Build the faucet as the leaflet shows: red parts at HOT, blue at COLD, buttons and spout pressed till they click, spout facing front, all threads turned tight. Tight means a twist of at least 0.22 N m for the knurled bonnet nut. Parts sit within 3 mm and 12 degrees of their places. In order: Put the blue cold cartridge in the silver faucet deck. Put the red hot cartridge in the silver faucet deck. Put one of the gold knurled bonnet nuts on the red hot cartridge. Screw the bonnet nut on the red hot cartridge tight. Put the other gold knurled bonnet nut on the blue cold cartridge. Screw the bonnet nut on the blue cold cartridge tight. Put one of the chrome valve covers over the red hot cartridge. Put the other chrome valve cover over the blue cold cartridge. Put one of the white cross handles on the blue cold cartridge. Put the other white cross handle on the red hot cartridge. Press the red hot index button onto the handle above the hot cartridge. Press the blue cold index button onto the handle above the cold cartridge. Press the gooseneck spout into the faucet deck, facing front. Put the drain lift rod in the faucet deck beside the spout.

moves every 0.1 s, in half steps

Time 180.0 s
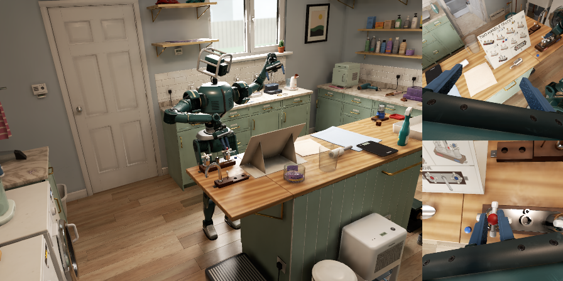C523 R514704704534586462425500434020e426642700 L616611815501557418409535523110e592643895

R500514500
hold
hold
R500504500
R500496500
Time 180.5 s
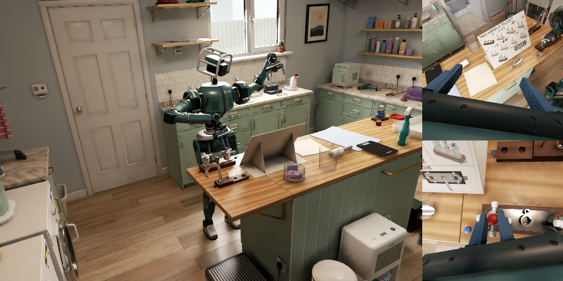C523 R514704704533586462425500434020e426642700 L616611815501557418409535523110e592643895

R500494500
hold
hold
R500492500500500500516
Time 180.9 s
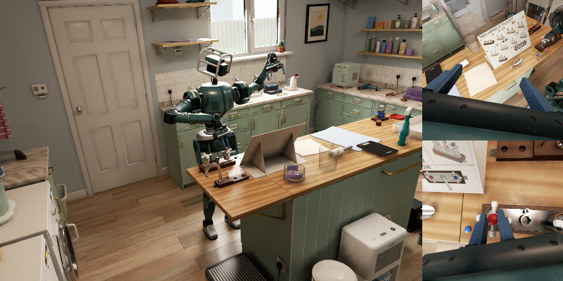C523 R514704704533587463425500434020e426642700 L616611815501557418409535523110e592643895

hold
R500494500
hold
hold
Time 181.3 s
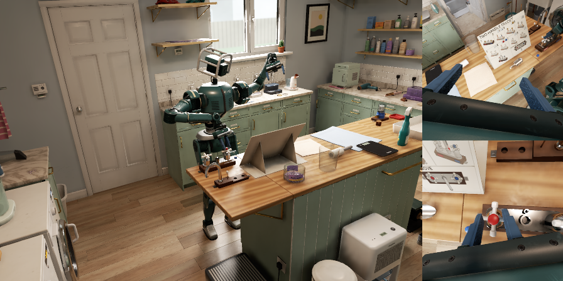C523 R514703704533587462425500434036e426641700 L616611815501557418409535523110e592643895

hold
hold
hold
R500482500
R504464504500500500505
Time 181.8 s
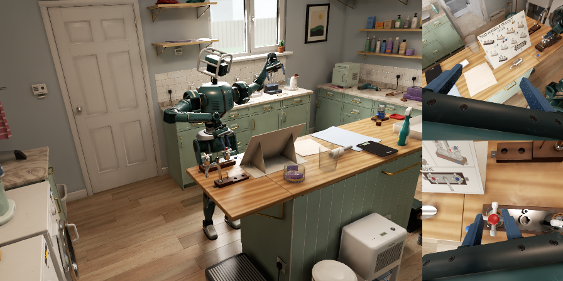C523 R514701704533587462425500434036e426641700 L616611815501557418409535523110e592643895

R520460524500502500500e533474491
R538472548502506502500e572478480
R549500561502508502500e600496479
R551530563502508502500e610516484
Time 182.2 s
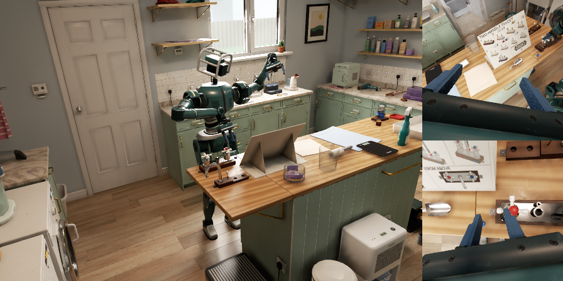C523 R521697713531587462423500437041e439637697 L616611815501557418409535523110e592643895

R542560552502508502500
R531578541502506502500
R521582530
R516574522500502500500e538548505
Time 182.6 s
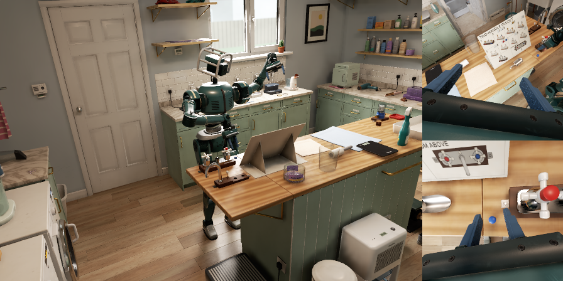C523 R529714723528588462420500440041e456648696 L616611815501557418409535523110e592643895

R511556515e526532504
R507536509
R502518504
R500506502
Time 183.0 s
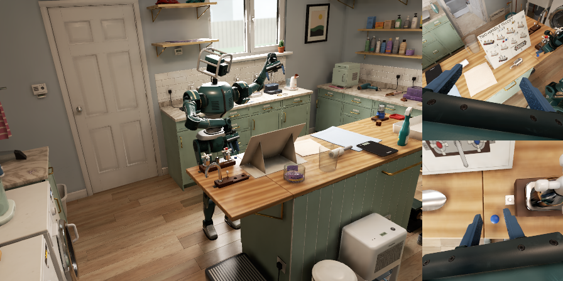C523 R530721724528588462419500441041e460653697 L616611815501557418409535523110e592643895

hold
hold
R500516502
R500532502
R500540502
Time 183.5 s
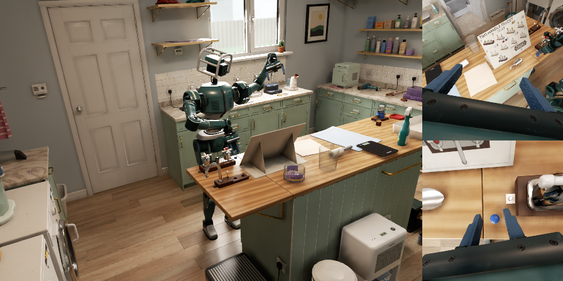C523 R530724725528588462419500441041e460655698 L616611815501557418409535523110e592643895

R498540502
R498536502
R500526500
R500514500
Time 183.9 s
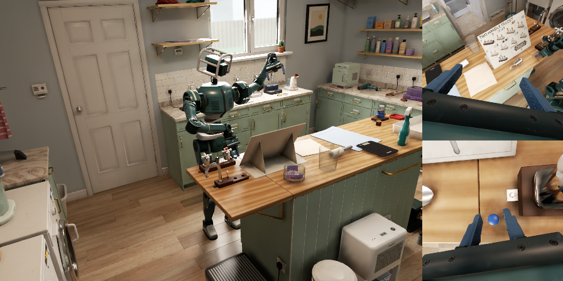C523 R530732725528588462419500441041e461660699 L616611815501557418409535523110e592643895

hold
hold
hold
R500500500500500500460
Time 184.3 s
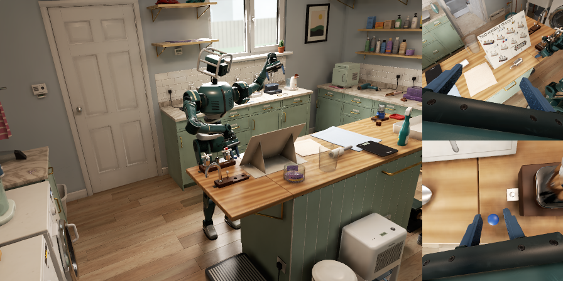C523 R530732725528588462419500441040e461660699 L616611815501557418409535523110e592643895

hold
hold
hold
hold
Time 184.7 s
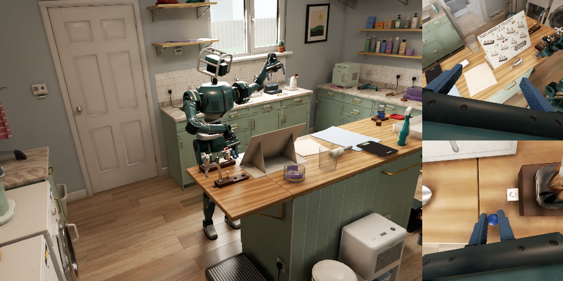C523 R530732725528588462419500441020e461660699 L616611815501557418409535523110e592643895

hold
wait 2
R498478498e500482496
R496454496502502500500e495470493
R493430493e487456491
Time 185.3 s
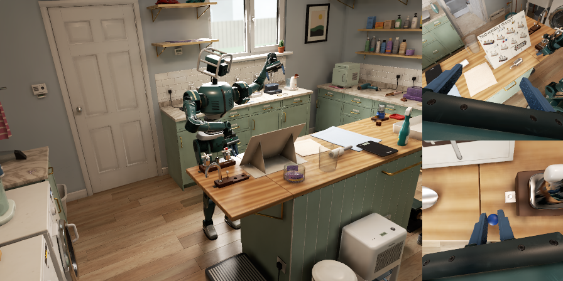C523 R529726724528588462419500441020e460657698 L616611815501557418409535523110e592643895

R487416491500504500500e479446488
R479406484e471440491
R472406477500506500500e455440492
R455418464500510500500e434446496
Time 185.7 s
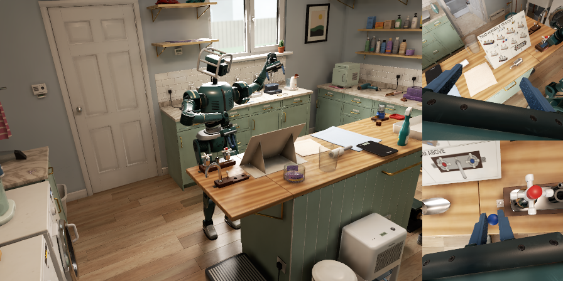C523 R524706720527588461417501444020e453645696 L616611815501557418409535523110e592643895

R440434453500512502500
R427458443500514502500
R419480439500514500500
R415494436500516500500
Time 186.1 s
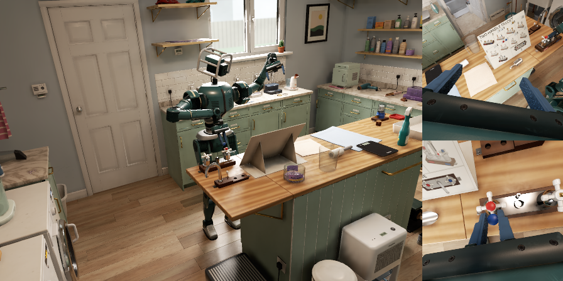C523 R508698708522588459412500453020e431639699 L616611815501557418409535523110e592643895

R415500436500516500500e388498542
R415502436500516500500e395498551
R417500436500516500500e403502556
R421500441500514500500e421506557
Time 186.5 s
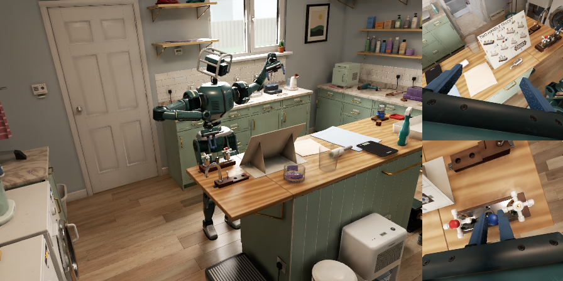C523 R489698694517588457407500464020e408639710 L616611815501557418409535523110e592643895

R433502446500512500500
R453510462500510500500
R472516479
R489512493
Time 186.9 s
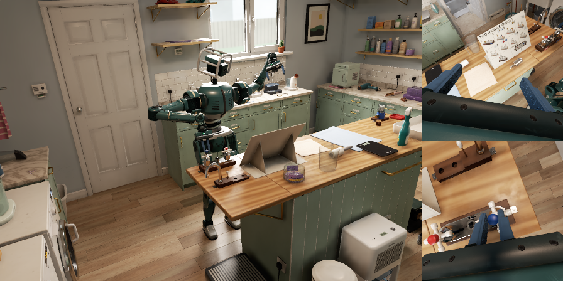C523 R480700687515588456405500469020e398640718 L616611815501557418409535523110e592643895

hold
R500502500
hold
R500502500
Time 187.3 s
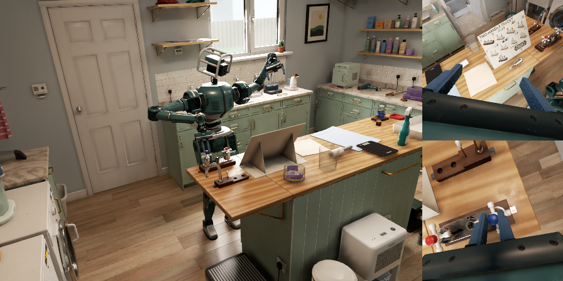C523 R480701687515588456405500469020e397641718 L616611815501557418409535523110e592643895

R498510498
R498520496
R498522496
R500518500
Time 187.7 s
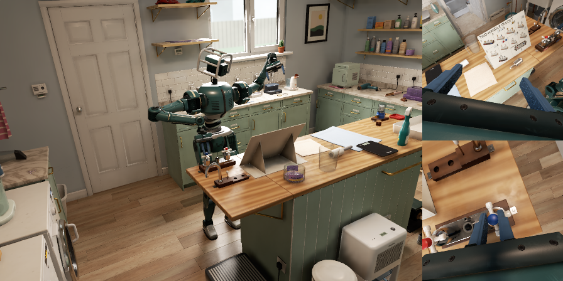C523 R479704687515588456405500469020e398642718 L616611815501557418409535523110e592643895

R500514500
R500516500
R500516500
R500516500
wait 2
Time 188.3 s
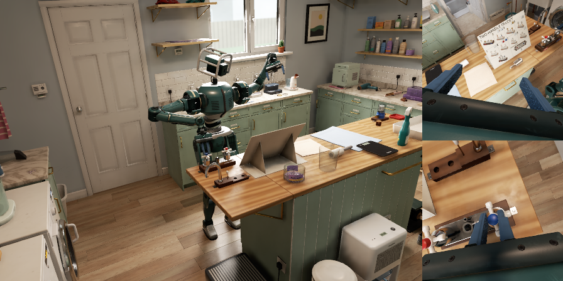C523 R479704687515588455405500469020e398642718 L616611815501557418409535523110e592643895

R500506500
R500496500
R500494500
hold
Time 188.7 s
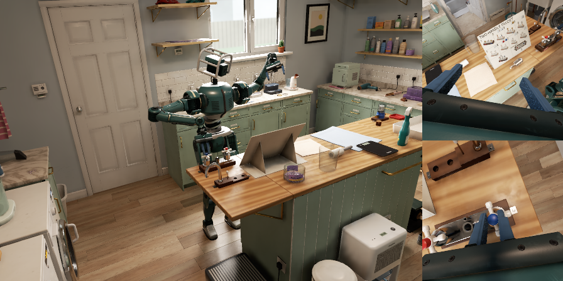C523 R479704687515589456405500469020e398642718 L616611814501557418409535523110e592643895

hold
R500494500498500500516
hold
hold
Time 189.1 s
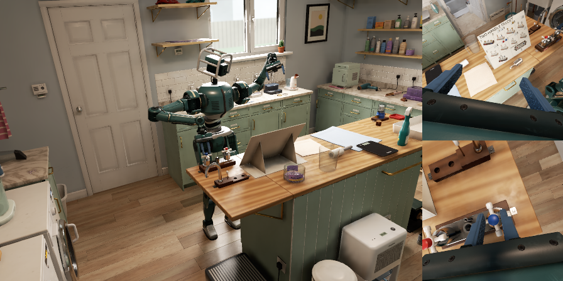C523 R480704687515588455405500469029e398642718 L616611815501557418409535523110e592643895

hold
hold
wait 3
R502478498502498500500
R505458492502494500510
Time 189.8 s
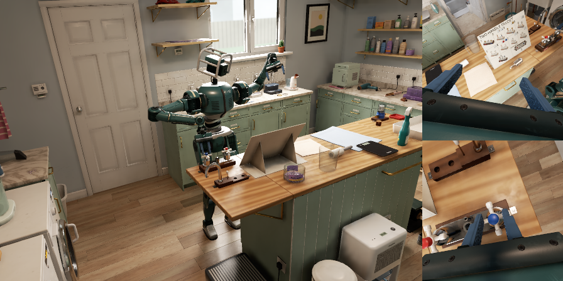C523 R480702687515588456405500468036e397641718 L616611815501557418409535523110e592643895

R510454481504484502500
R513460471508472505500
R517462463510466503500
R517464461510464503500
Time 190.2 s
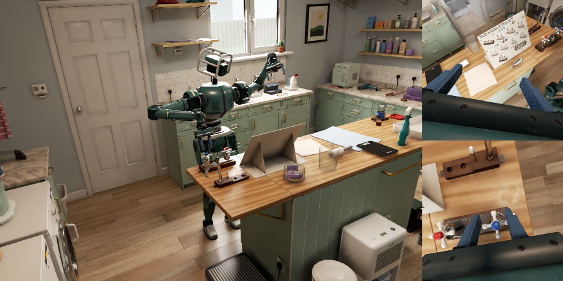C523 R482693681520591463412500452046e398639718 L616611815501557418409535523110e592643895

R517470461508464505500e517484485
R517476461507462507500e522480482
R515486461507462507500
R515492463505462508500
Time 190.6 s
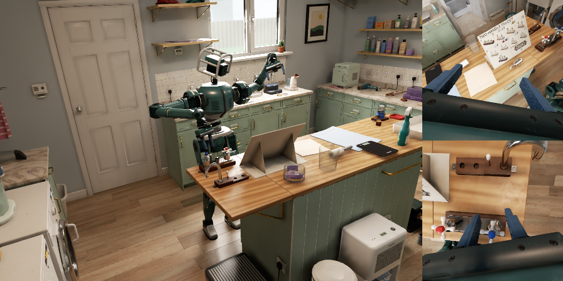C523 R486688673525594476429500430046e402636714 L616611815501557418409535523110e592643895

R515498463505464508500
R513500463505464508500
R513502461505462508500
R513500461505462508500
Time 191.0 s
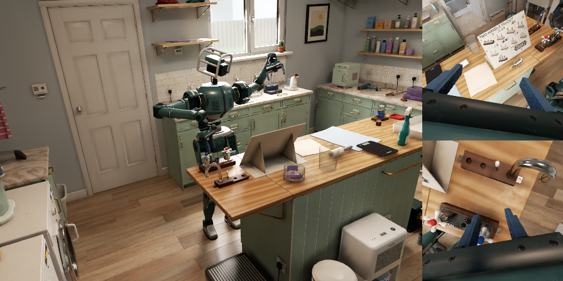C523 R489687665524596487451500413046e410634709 L616611815501557418409535523110e592643895

R513500461503464510500
R513500461501464510500
R513502461501462510500
R512500461501462510500
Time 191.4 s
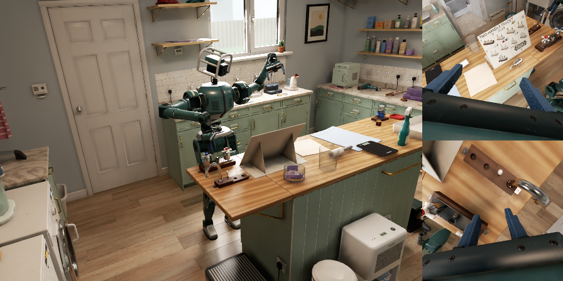C523 R492687657519598495477500403046e420634703 L616611815501557418409535523110e592643895

R512500461501464510500
R512500459501464512500
R512500459499464512500
R512500459497462510500
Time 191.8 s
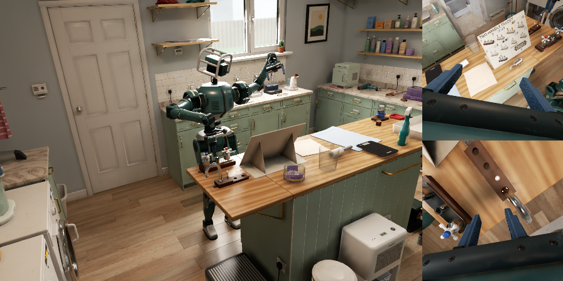C523 R494687649513599501501501400046e433634699 L616611815501557418409535523110e592643895

R512500459497462510500
R512502457497464512500
R512506459497466512500
R511510465495468510500
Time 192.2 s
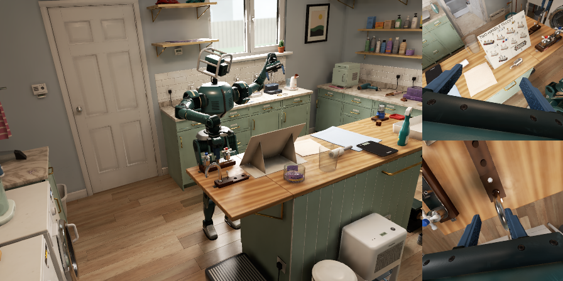C523 R497688639504600502531501405046e447634696 L616611815501557418409535523110e592643895

R508512473495476506500
R504512480498484504500
hold
R500502498498498502500
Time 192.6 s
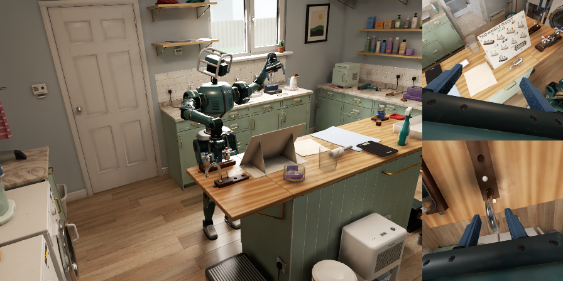C523 R498691635500600501543501410046e454636696 L616611815501557418409535523110e592643895

hold
hold
R504504504500506500500
R507508509500512500500
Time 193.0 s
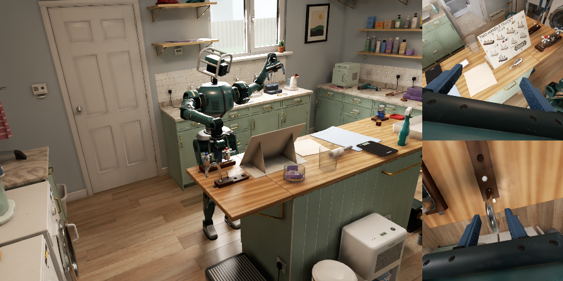C523 R498691636500600500542500409046e453635696 L616611815501557418409535523110e592643895

R507518511500514500500
R505530510500512498500
R503548508
R502560502500502500500
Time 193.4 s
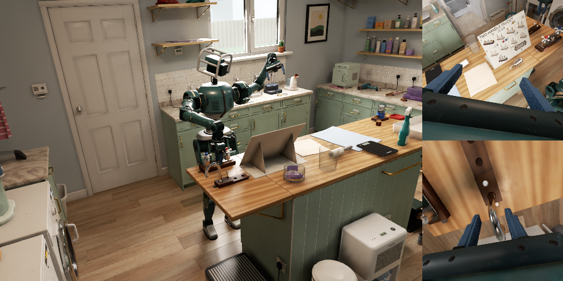C523 R499696638500600500534500406046e452638696 L616611815501557418409535523110e592643895

R500566500
R500560500
R500546500
R500532500
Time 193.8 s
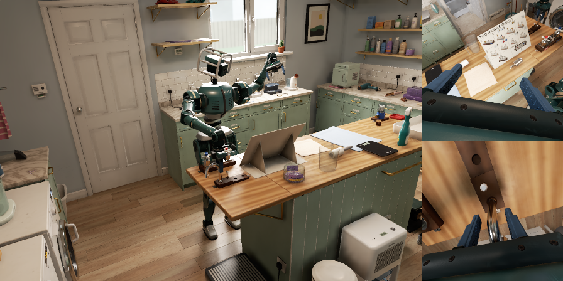C523 R500710638500600500534500406046e453644696 L616611815501557418409535523110e592643895

R500516500
hold
hold
R500500500500500500460
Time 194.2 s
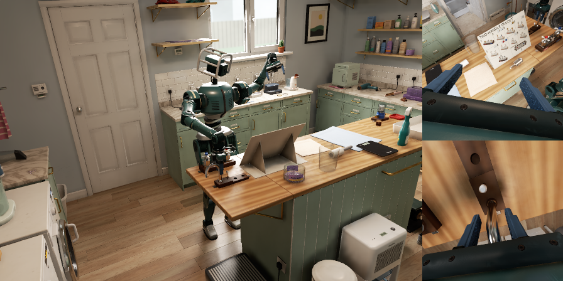C523 R499712638500600500534500406046e453645696 L616611815501557418409535523110e592643895

R500500500500500500460
R500500500500500500460
R500500500500500500467
hold
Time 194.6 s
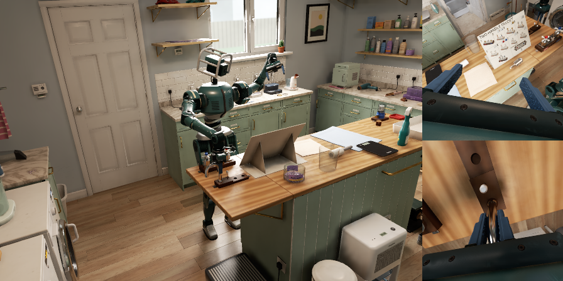C523 R499712638500600500534501406019e453645696 L616611815501557418409535523110e592643895

hold
hold
hold
R500484496
R500466498
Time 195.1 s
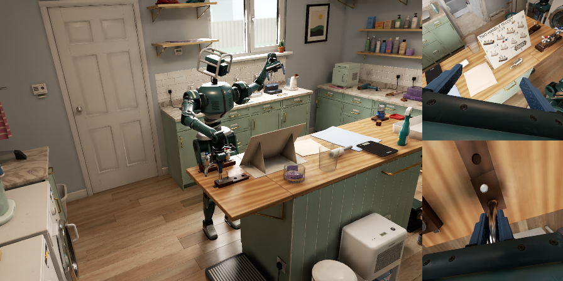C523 R499710638500600501534501406019e454645696 L616611815501557418409535523110e592643895

R499452510498508500500e478468498
R498448522498518498500e466460499
R497448538500526498500e454464502
R496450548500534500500
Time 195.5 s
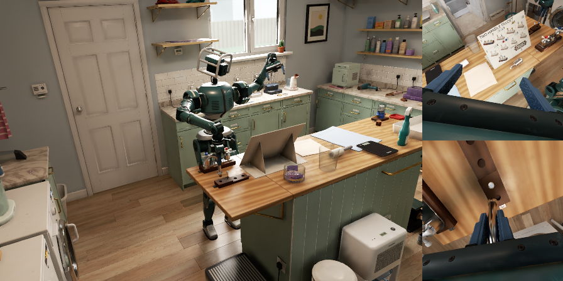C523 R499699644501600500520499402019e447638696 L616611815501557418409535523110e592643895

R497454552500536500500
R497462554502536500500
R495472554502538500500
R495480554502538500500
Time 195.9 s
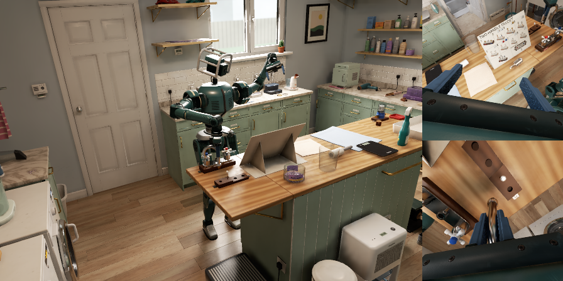C523 R498692654500600499496499400019e437633698 L616611815501557418409535523110e592643895

R495488552502536500500
R497494552502536500500
R497498552500536500500
R495498554500538500500
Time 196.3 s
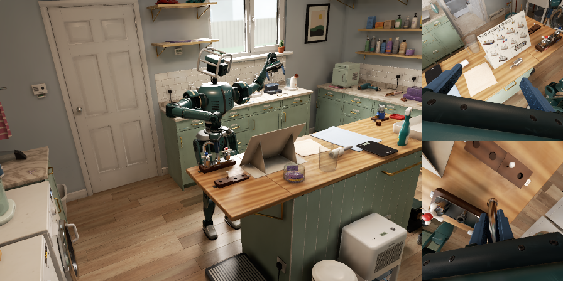C523 R498691665500600499469500405019e431632699 L616611815501557418409535523110e592643895

R495500554502538500500
R497500552502536500500
R497500552502536502500
R497498552500536502500
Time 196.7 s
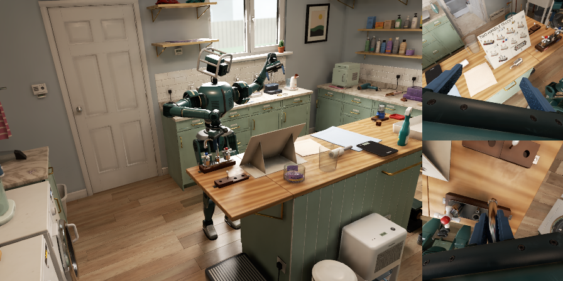C523 R497691678500600500441500419019e426631701 L616611815501557418409535523110e592643895

R495498552500538500500e485492507
R495498552502538500500e481488508
R495500554502536500500
R497500552500536500500
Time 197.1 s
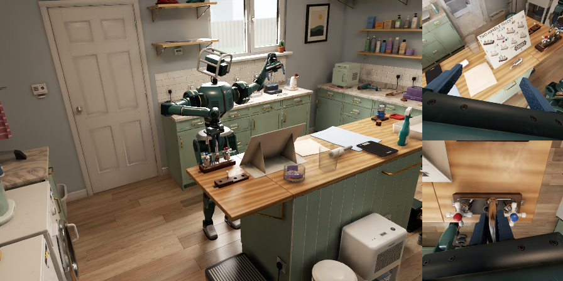C523 R496690687500600500423500436019e423630703 L616611815501557418409535523110e592643895

R498500548500534500500
R496500542502530500500
R497508530502522500500
R498516518502512500500
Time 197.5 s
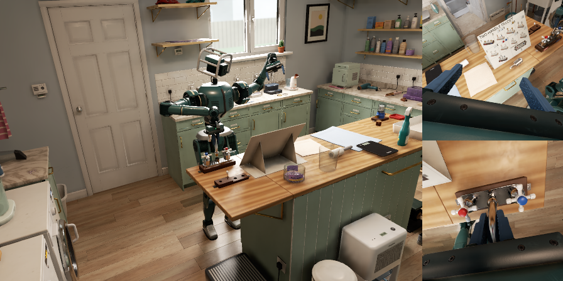C523 R496691696500600500411500454019e421630703 L616611815501557418409535523110e592643895

R499512508
R500504504
hold
hold
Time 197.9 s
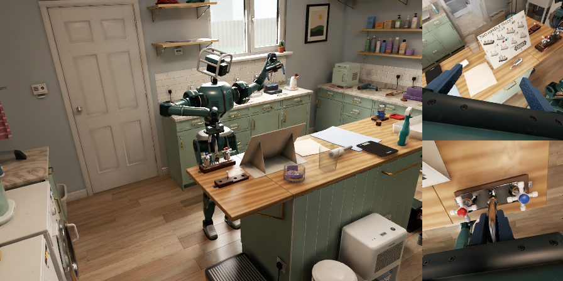C523 R496693697500600500410500455019e421630703 L616611815501557418409535523110e592643895

R502512498
R504526498
R502530500
R500526500
